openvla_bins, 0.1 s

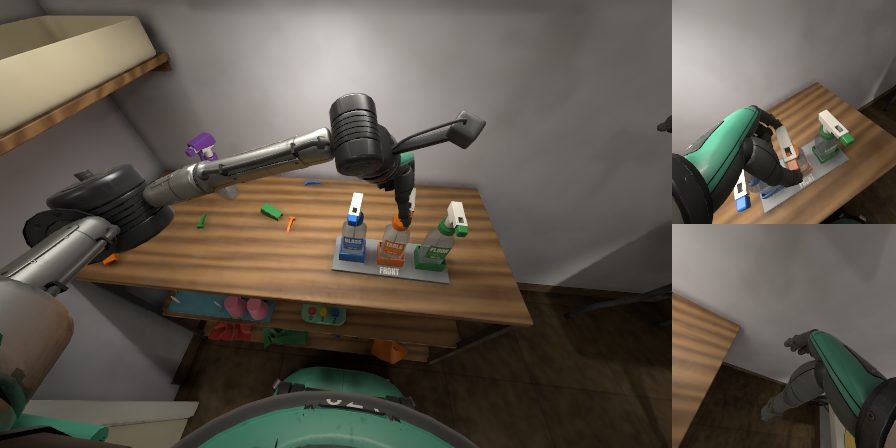R 545 -122 339, 1 63 78, 28 -75 60, 96, tips 15 -12 123, 21 106 124, 4 106 125, -13 107 122, -28 104 102. L 135 -41 418, 37 66 65, -28 75 -60, 51, tips 15 -3 125, 15 -92 127, 6 -45 63, -10 -43 55, -22 -42 51. Base. Camera 546, -1 -62 -78

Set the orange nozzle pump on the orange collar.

128 128 128 128 128 128 255 128 128 128 128 128 128 128 128 128 128 128 128 128 128 128 128 130 131 128 129 128 94 128 128 128 128 128 128 128 128 128 128 128 128 128 128 128 128 128 128
